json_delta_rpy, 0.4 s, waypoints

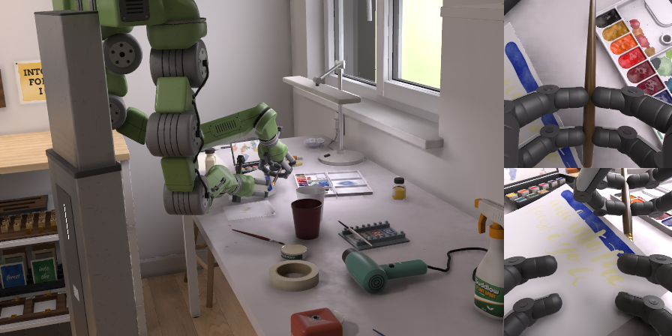R 453 139 21, 77 52 -36, 56 -83 0, 46, tips 18 -31 131, 18 31 131, -18 31 131, -18 -31 130. L 563 156 45, 43 32 -85, 54 -84 -4, 1, tips 19 9 129, 18 -8 129, -18 -9 129, -18 10 129. Base. Camera -527 -1574 649, 48 84 -27, 86 -51 -5

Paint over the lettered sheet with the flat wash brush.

{"right": {"position": {"x": -0.1, "y": -2.4, "z": -14.7}, "rotation": {"roll": -0.1, "pitch": 0.1, "yaw": -0.9}, "thumb": {"thumb_x": 0.0, "thumb_y": -0.2, "thumb_z": -0.4}, "index": {"index_x": 0.0, "index_y": 0.0, "index_z": -0.5}, "middle": {"middle_x": 0.0, "middle_y": -0.1, "middle_z": 1.0}, "ring": {"ring_x": 0.0, "ring_y": -10.0, "ring_z": 5.0}}, "left": {"position": {"x": 17.3, "y": 33.3, "z": -2.4}, "rotation": {"roll": 0.2, "pitch": -0.3, "yaw": 0.5}, "grip": 0.00, "thumb": {"thumb_x": -1.0, "thumb_y": -18.0, "thumb_z": -12.9}, "index": {"index_x": 0.0, "index_y": 27.0, "index_z": -21.9}, "middle": {"middle_x": 0.0, "middle_y": 28.0, "middle_z": -20.9}, "ring": {"ring_x": 0.0, "ring_y": -29.0, "ring_z": -21.0}}, "base": {"forward": -0.2, "left": -0.2, "turn_left": 0.0}}
